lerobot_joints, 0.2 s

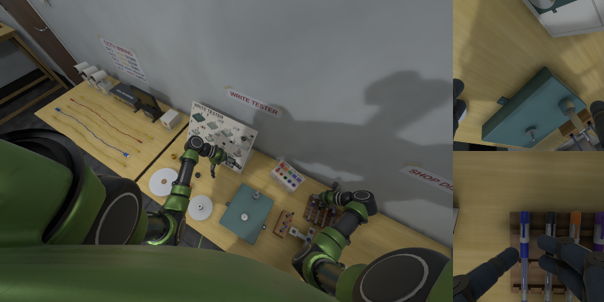R joints 38 2 85 39 -100 60, 431 -395 78, 15 -1 -99, -15 -99 -1, 19, tips 0 -18 145, 12 17 147, -12 17 147. L joints 7 -2 94 61 -89 112, 441 113 145, -15 -40 -90, 40 -86 31, 126, tips 0 75 145, 12 -74 147, -12 -74 147. Torso joints 789. Base. Camera 97 17 977, 48 13 -87, 26 -97 0
{"right_j1.pos": 38.2, "right_j2.pos": 1.8, "right_j3.pos": 84.8, "right_j4.pos": 39.2, "right_j5.pos": -100.0, "right_j6.pos": 59.8, "right_grip.pos": 15, "right_thumb_x.pos": 0.0, "right_thumb_y.pos": -18.4, "right_thumb_z.pos": 145.5, "right_index_x.pos": 11.5, "right_index_y.pos": 17.4, "right_index_z.pos": 146.7, "right_middle_x.pos": -11.5, "right_middle_y.pos": 17.2, "right_middle_z.pos": 146.6, "left_j1.pos": 6.7, "left_j2.pos": -2.1, "left_j3.pos": 93.6, "left_j4.pos": 60.6, "left_j5.pos": -88.5, "left_j6.pos": 111.7, "left_grip.pos": 100, "left_thumb_x.pos": 0.0, "left_thumb_y.pos": 74.7, "left_thumb_z.pos": 145.5, "left_index_x.pos": 11.5, "left_index_y.pos": -74.1, "left_index_z.pos": 146.5, "left_middle_x.pos": -11.5, "left_middle_y.pos": -73.7, "left_middle_z.pos": 146.6, "t1.pos": 788.5, "forward.pos": 0.0, "left.pos": 0.0, "turn_left.pos": 0.0}

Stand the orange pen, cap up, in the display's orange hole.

{"right_j1.pos": 37.9, "right_j2.pos": 7.9, "right_j3.pos": 77.8, "right_j4.pos": 32.8, "right_j5.pos": -102.6, "right_j6.pos": 67.8, "right_grip.pos": 15, "right_thumb_x.pos": 0.0, "right_thumb_y.pos": -18.3, "right_thumb_z.pos": 145.5, "right_index_x.pos": 11.5, "right_index_y.pos": 18.1, "right_index_z.pos": 146.8, "right_middle_x.pos": -11.5, "right_middle_y.pos": 16.8, "right_middle_z.pos": 146.6, "left_j1.pos": 6.7, "left_j2.pos": -2.1, "left_j3.pos": 93.6, "left_j4.pos": 60.6, "left_j5.pos": -88.5, "left_j6.pos": 111.7, "left_grip.pos": 100, "left_thumb_x.pos": 0.0, "left_thumb_y.pos": 74.4, "left_thumb_z.pos": 145.9, "left_index_x.pos": 11.5, "left_index_y.pos": -74.1, "left_index_z.pos": 146.5, "left_middle_x.pos": -11.5, "left_middle_y.pos": -73.6, "left_middle_z.pos": 146.6, "t1.pos": 788.5, "forward.pos": -0.2, "left.pos": -0.1, "turn_left.pos": 0.0}
